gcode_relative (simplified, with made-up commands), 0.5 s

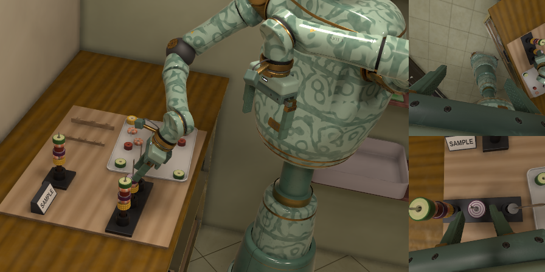R 448 -215 150, 40 -29 -87, -59 -81 0, 48. L 410 211 560, 0 0 -100, 0 -100 0, 110. Base. Camera 1271 1033 1254, -54 -64 -54, -80 58 12

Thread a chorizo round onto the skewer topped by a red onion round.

T1 G91 G1 X-76.3 Y-45.7 Z-0.5 A0.1 B-0.2 C3.7 S43.6
